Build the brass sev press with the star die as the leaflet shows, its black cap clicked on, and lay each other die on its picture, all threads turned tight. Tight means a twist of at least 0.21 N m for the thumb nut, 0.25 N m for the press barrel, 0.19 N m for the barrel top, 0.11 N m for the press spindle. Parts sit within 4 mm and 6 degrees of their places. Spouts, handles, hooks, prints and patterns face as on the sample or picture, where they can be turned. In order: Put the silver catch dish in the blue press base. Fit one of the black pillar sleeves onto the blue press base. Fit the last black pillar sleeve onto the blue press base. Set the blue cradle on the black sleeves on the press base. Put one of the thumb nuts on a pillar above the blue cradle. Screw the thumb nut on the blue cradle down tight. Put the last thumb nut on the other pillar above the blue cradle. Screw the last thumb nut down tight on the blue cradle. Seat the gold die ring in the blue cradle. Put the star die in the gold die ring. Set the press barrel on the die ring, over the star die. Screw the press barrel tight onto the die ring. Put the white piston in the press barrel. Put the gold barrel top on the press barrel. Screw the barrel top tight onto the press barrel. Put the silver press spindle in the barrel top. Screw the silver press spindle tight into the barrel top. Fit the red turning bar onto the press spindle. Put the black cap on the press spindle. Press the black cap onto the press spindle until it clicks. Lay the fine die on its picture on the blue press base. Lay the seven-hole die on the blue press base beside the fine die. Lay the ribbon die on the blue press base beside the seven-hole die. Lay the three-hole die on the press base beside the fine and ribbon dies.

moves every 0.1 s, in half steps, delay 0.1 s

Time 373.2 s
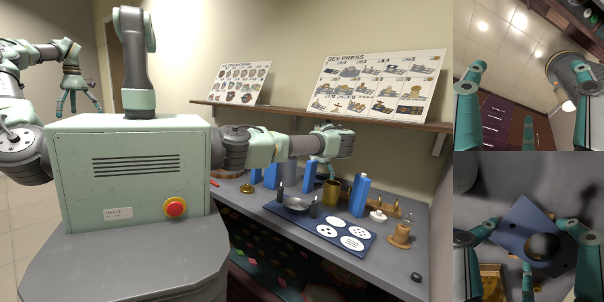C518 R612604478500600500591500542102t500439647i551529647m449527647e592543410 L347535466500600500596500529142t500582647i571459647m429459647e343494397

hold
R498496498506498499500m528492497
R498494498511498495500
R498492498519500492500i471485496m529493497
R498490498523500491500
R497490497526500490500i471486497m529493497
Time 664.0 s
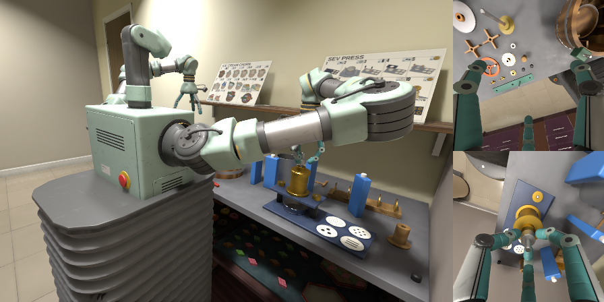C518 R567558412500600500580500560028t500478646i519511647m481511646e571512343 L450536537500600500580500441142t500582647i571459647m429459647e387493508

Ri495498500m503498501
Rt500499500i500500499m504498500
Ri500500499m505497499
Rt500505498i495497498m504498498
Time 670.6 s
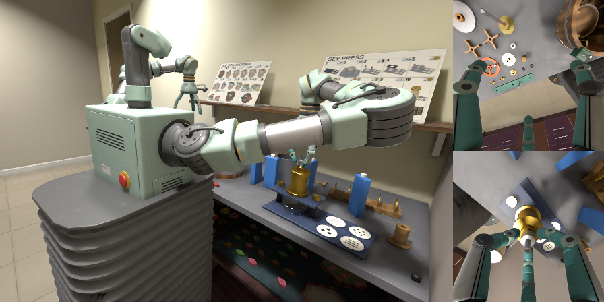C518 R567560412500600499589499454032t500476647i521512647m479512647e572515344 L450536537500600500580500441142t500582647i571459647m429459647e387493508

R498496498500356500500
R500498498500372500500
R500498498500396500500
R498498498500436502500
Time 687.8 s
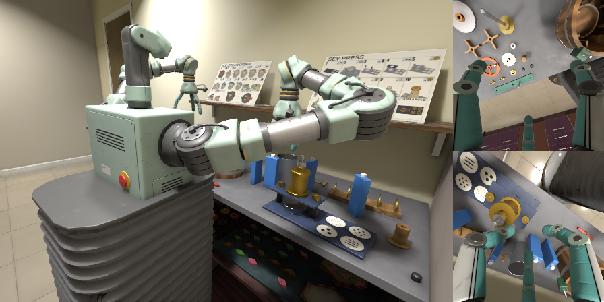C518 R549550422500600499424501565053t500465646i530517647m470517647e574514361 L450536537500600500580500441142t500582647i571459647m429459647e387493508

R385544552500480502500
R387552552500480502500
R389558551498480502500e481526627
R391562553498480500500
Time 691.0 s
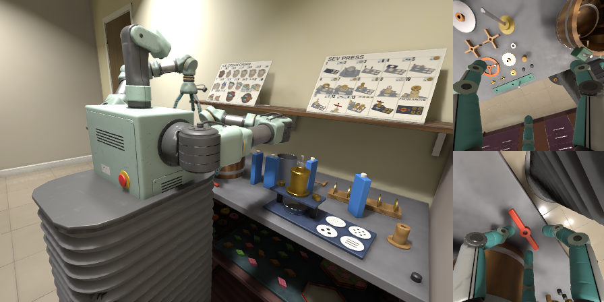C518 R485595462500600500405500531053t500465646i530517647m470517647e549538434 L449536537500600500580500441142t500582647i571459647m429459647e387493508

R510558516500502500500
R507546513
R503526505
R502510502
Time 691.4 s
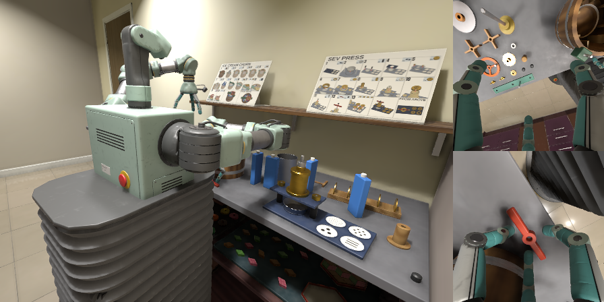C518 R486605466500600500405500532053t500465646i530517647m470517647e549545434 L450536537500600500580500441142t500582647i571459647m429459647e387493508

hold
hold
Rt500504500i496498500m503498500
Rt500505500m504497500
Ri495497500
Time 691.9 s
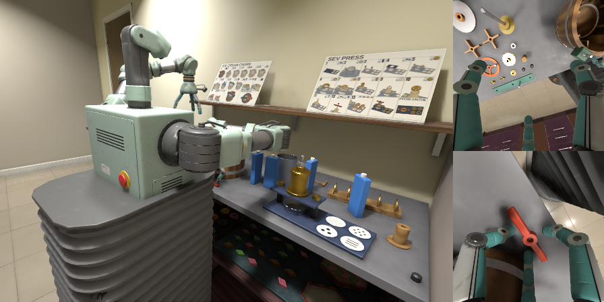C518 R487605466500600500405500532050t500467646i529517647m471517647e549546434 L449536537500600500580500441142t500582647i571459647m429459647e387493508

Rt500505500i495497500m504498500
Rt500505500i496497500m504498500
Ri495497500m504498500
Rt500505500i495497500m504498500
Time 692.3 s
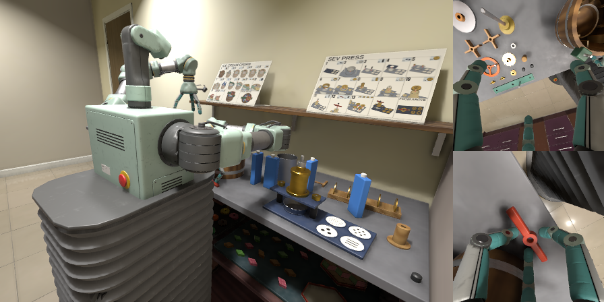C518 R487605466500600500405500532038t500473646i524513647m476514647e549546434 L449536537500600500580500441142t500582647i571459647m429459647e387493508

Rt500505500i495498500m504498500
Ri495498500m504498500
Rt500505500i495497500m504497500
Rt500499500i499500500m504497500
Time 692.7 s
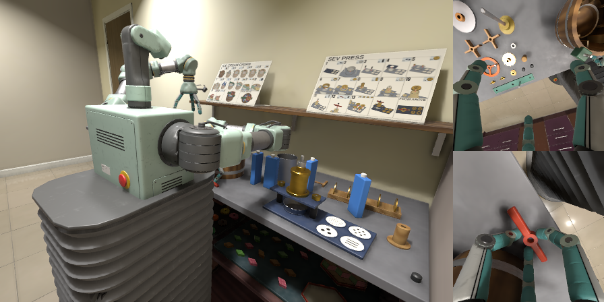C518 R487605466500600500405500532030t500478647i520511647m480512647e549546434 L449536537500600500580500441142t500582647i571459647m429459647e387493508

Rt500499500i500500499m505497500
Rm506498500
Rm506498499
Rm506497499
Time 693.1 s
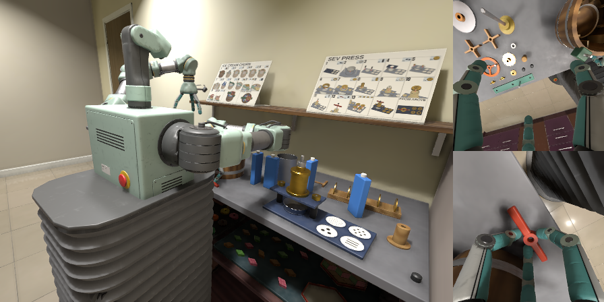C518 R487605466500600500405500532027t500478647i521511647m483509647e549546434 L449536537500600500580500441142t500582647i571459647m429459647e387493508

Rt500502499i497499499m504499498
Rt500506498i492496497m508496496
Rt500509497i487493495m512494494
Rt500509497i486493494m513494493
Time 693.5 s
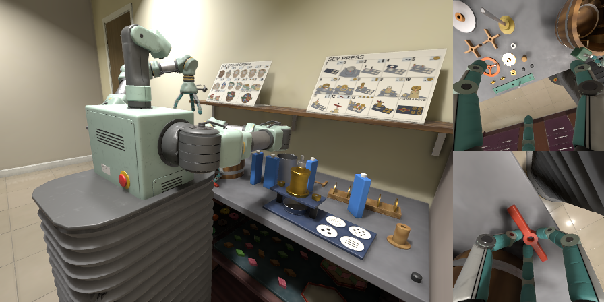C518 R487605466500600500405500532023t500481646i521510647m485507646e549546434 L449536537500600500580500441142t500582647i571459647m429459647e387493508

Rt500506497
Ri486494494
hold
hold
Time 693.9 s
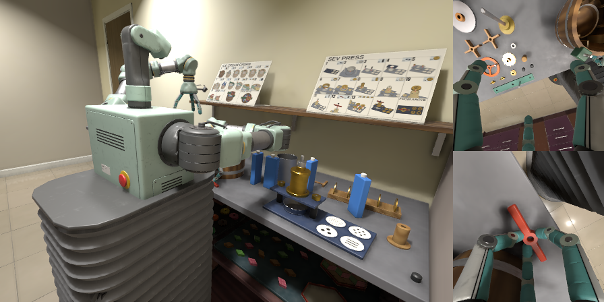C518 R487605466500600500405500532021t500483645i520510646m486506646e549546434 L449536537500600500580500441142t500582647i571459647m429459647e387493508

R499474494
R499452488500498500500
R498428474
R503420460500496500500t500505498m513497494
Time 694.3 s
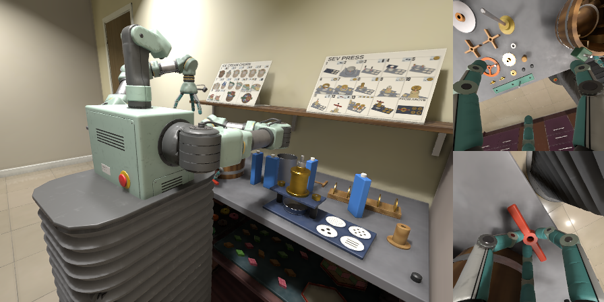C518 R486601465500600500405500532021t500483645i520510646m486506646e549544434 L450536537500600500580500441142t500582647i571459647m429459647e387493508

R514408444498496500500
R528402434498496500500
R547398428498496498500
R564402426
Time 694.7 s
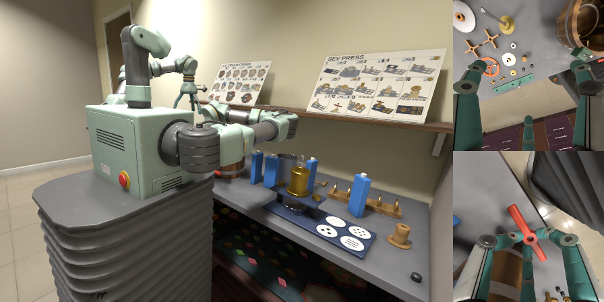C518 R489585456500600500404500530021t500483645i520510646m486506646e552534430 L449536537500600500580500441142t500582647i571459647m429459647e387493508

R576408428498498498500
R585414430
R592420434
R599426437i485495493m513498494
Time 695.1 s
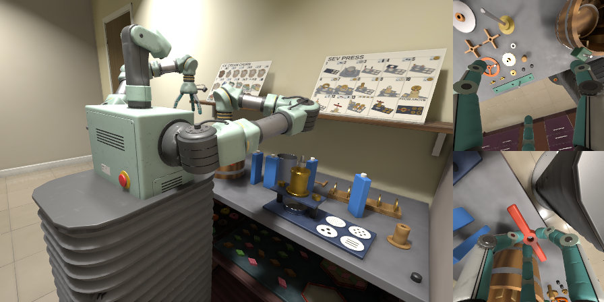C518 R502570444501600499404501528021t500483645i520510646m486506646e562523416 L450536537500600500580500441142t500582647i571459647m429459647e387493508

R603430438
R607436439
R610440441
R612444440
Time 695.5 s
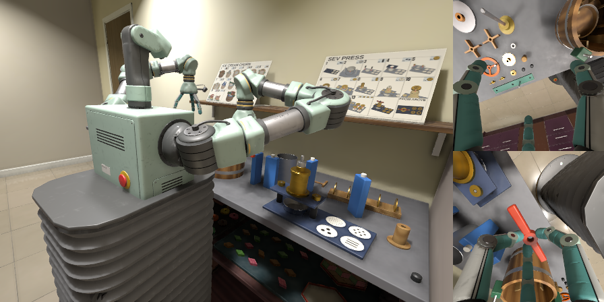C518 R520558433501600499404501528020t500483645i520510646m486506646e571515393 L450536537500600500580500441142t500582647i571459647m429459647e387493508

R614448442
R616454443
R621462444
R621470446
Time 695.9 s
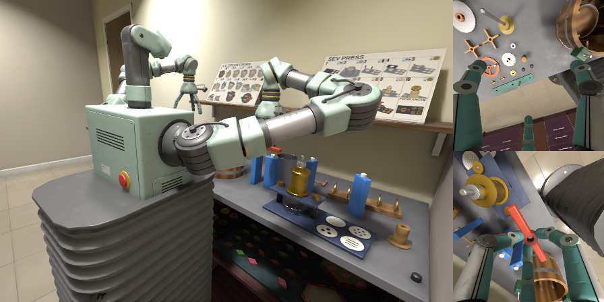C518 R541550423500600499404501528020t500483645i520510646m486506646e574512369 L450536537500600500580500441142t500582647i571459647m429459647e387493508

R616480452502500498500
R607488456
R588496464502500498500
R568500473
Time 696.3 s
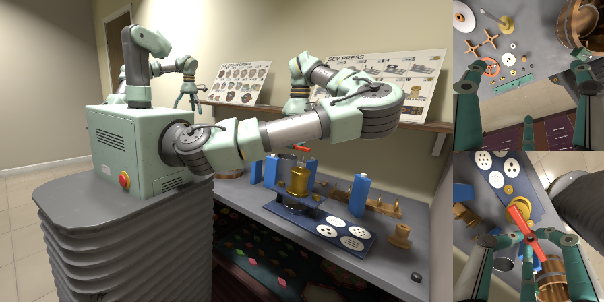C518 R561547415500600500404500528020t500483645i520510646m486506646e573512352 L450536537500600500580500441142t500582647i571459647m429459647e387493508

R538502485
R515500495t500504498m514499494
hold
hold
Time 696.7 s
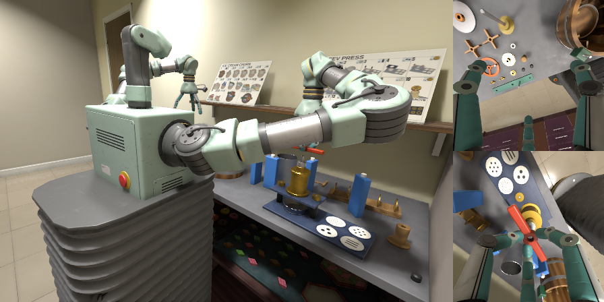C518 R568547412501600500404501528021t500483645i520510646m486506646e572514347 L450536537500600500580500441142t500582647i571459647m429459647e387493508

hold
hold
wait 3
R496496501t500503499
R494496501
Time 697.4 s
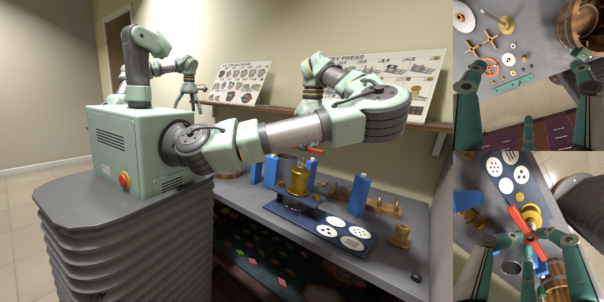C518 R568547413501600500404501528021t500483645i520510646m487507646e572514347 L450536537500600500580500441142t500582647i571459647m429459647e387493508

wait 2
Ri484495493
hold
R500500498
R500512498502498502500
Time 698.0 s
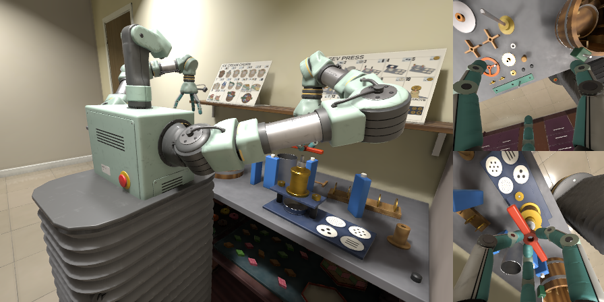C518 R567547413501600500404501528021t500483645i520510646m487507646e572513348 L450536537500600500580500441142t500582647i571459647m429459647e387493508

R498524500502496502500
R498528498
R498524500
R498520498
